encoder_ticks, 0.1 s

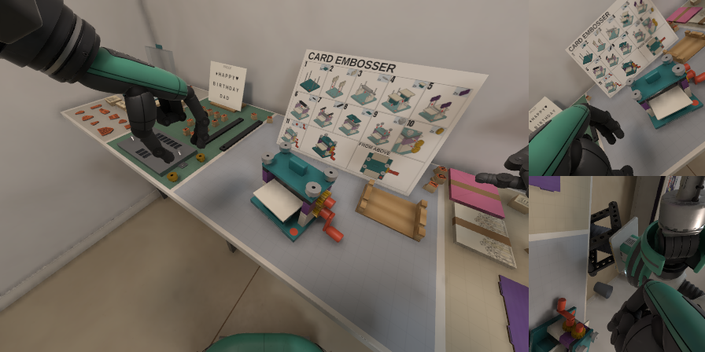R joints 132 98 -97 112 -28 103 27, 359 -297 219, 40 73 -55, -92 34 -21, 0, tips 21 44 80, 18 48 125, 6 44 74, -10 40 66, -22 39 60. L joints 91 59 -43 130 90 -89 28, 424 127 218, -1 0 -100, -77 64 1, 37, tips 15 -21 124, 23 -72 125, 6 -72 125, -10 -40 66, -21 -39 59. Torso joints 149. Base. Head 0 32. Camera 199 0 386, 69 0 -72, 0 -100 0
3549,3165,945,3317,1728,3218,2358,0,21,44,80,18,48,125,6,44,74,-10,40,66,-22,39,60,3081,2724,1559,3529,3072,1037,2367,37,15,-21,124,23,-72,125,6,-72,125,-10,-40,66,-21,-39,59,149,0,0,2048,2047,2408

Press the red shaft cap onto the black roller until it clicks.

done
